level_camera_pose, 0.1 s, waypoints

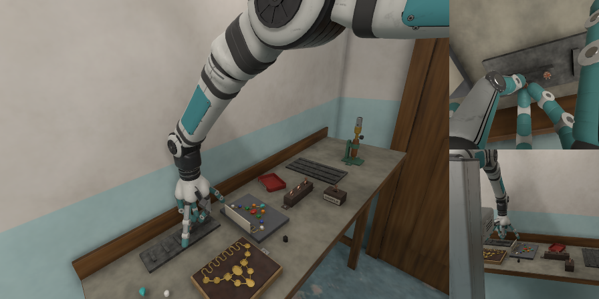R -124 450 529, 0 100 0, -87 0 49, 6, tips 0 -11 147, 103 -33 138, 7 9 147, -7 9 147, -98 -32 140. Base. Camera 501, -4 40 92, 100 9 0
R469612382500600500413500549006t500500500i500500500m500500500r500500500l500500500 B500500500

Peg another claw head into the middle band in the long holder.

R469610382500600501413499549000t500506497i499500500m496495497r504495497l505501503
